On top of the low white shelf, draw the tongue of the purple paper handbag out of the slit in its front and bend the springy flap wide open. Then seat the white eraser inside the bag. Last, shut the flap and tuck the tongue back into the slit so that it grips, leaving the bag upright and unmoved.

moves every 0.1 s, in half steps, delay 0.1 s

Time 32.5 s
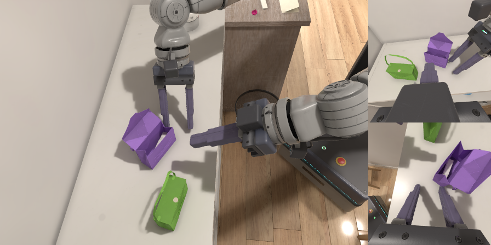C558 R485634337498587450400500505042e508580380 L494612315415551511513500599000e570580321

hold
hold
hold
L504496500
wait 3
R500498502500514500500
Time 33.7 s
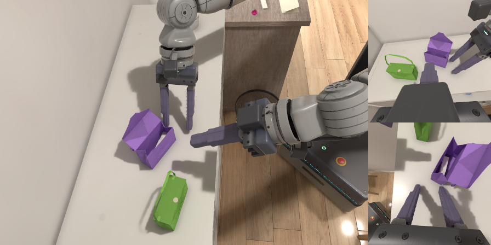C558 R484634337489587451402500522042e513580380 L495612315415551511513500599000e570580321

R496498500500548502500
R494498495502536500500
R491500491502524500500
R487502487502512498500
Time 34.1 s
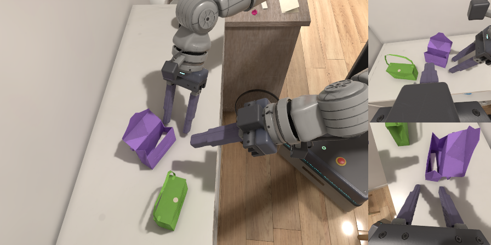C558 R483634337474587458415500553042e521580377 L495612315415551511513500599000e570580321

R488502481504504498500
R488504481504500496500
R490504481504500496500
R495500490
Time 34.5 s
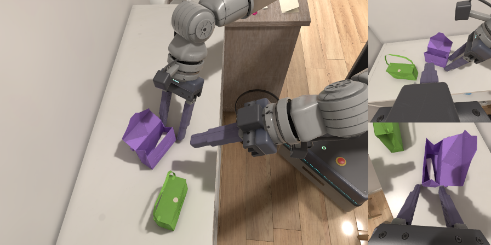C558 R480635333474588462418500557042e518580371 L495612315415551511513500599000e570580321

hold
hold
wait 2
R500498500500500500484
hold
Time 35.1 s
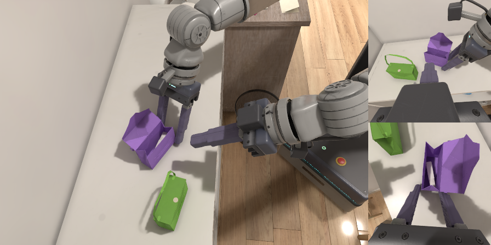C558 R479636332474589463418500557042e516580369 L495612315415551511513500599000e570580321

hold
hold
hold
hold
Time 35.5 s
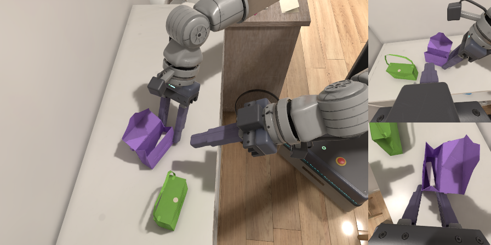C558 R479636332475589463418501557029e516580369 L495612315415551511513500599000e570580321

hold
hold
R504496502500498502500
R504496504500494502500
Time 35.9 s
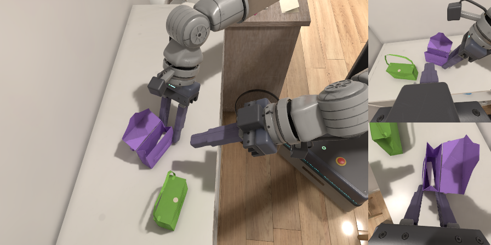C558 R479636332474589463418500557027e516580369 L495612315415551511513500599000e570580321

R504496504500490500500
R505496506500488500500
R507496507500484500500
R507496509500480500500
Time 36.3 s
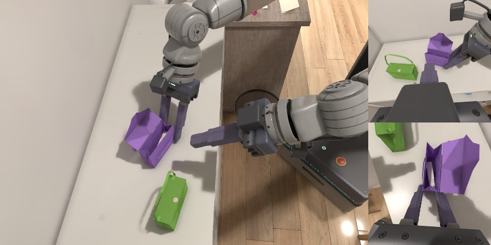C558 R480636333477589461414500551027e516580371 L495612315415551511513500599000e570580321

R507496509500478500500
R509498509500476500500
R511498509500474500500
R509496509500472500500
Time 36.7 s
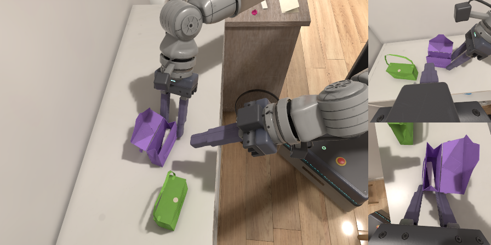C558 R481636334483589458407500536027e513580374 L495612315415551511513500599000e570580321

R509496509500472500500
R509496509500472500500
R509496509500472500500
R509496507500472500500
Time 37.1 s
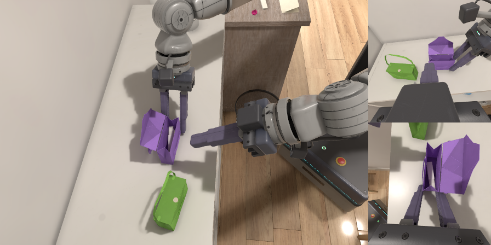C558 R483636336492589455401500517027e510580377 L495612315415551511513500599000e570580321

R509496507500474500500
R509496507500476500500
R507496507500478500500
R508496505500480500500
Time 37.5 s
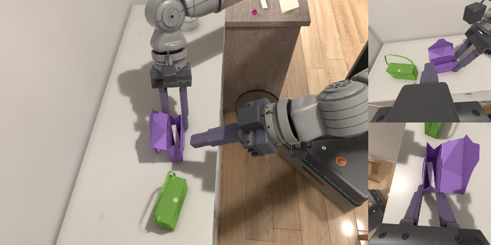C558 R484636337500589455400500498027e506580378 L495612315415551511513500599000e570580321

R508498505500482500500
R508498503500484500500
R504496502500490500500
R504496502500494500500
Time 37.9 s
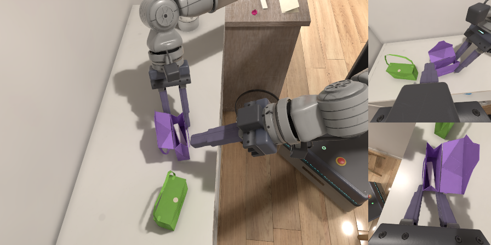C558 R485636338506589455401499486027e504580378 L495612315415551511513500599000e570580321

hold
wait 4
R502496498
hold
hold
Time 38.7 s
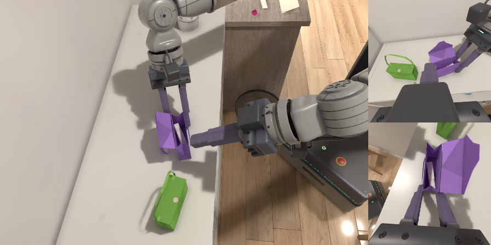C558 R485636338507589455401500484027e503580378 L495612315415551511513500599000e570580321

hold
L482492500502508504500
L458486500501516506500
L438484501501520508500
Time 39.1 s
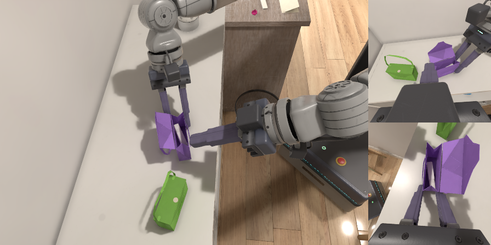C558 R485636338507589455401500484027e503580378 L493611316415550513515500599000e569580320

L429484508501520508500
L435486514501514506500
L444490519
L458496524
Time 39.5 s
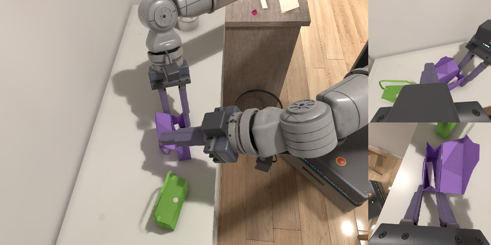C558 R485636338507589455401500484027e503580378 L479609317415546524527500596000e555580314

L467498529500500500500
L479498530
L491500529500500500500
L504502524500500498500
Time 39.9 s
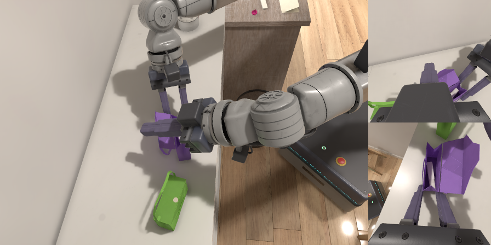C558 R485636338507589455401500484027e503580378 L472609322415547525528500596000e547580318

L513502517498500498500
L519500510
L522498506
L522500504500500498500
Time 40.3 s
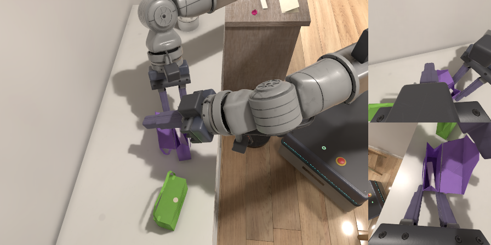C558 R485636338507589455401500484027e503580378 L473610326416548524528500596000e549580322

L522502504
L522502504500500498500
L522504502498500496500
L520508502499500494500
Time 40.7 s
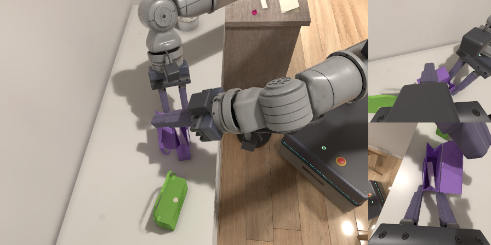C558 R485636338507589455401500484027e503580378 L477611327416549524528500596000e552580322

L516508499
L507498487500500500500
L502488472500500504500
L502490458
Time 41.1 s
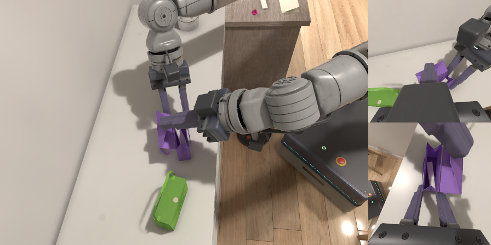C558 R485636338507589455401500484027e503580378 L480612326418552524528500596000e554580322

L504498450500500500500
L504504452500500496500
L505506462498500496500
L504504480
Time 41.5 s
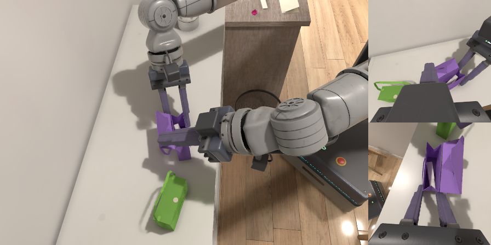C558 R485636338507589455401500484027e503580378 L480612316418551524528499596000e554580313

L505500494
L504498500500500500500
hold
hold
L498510498499500494500
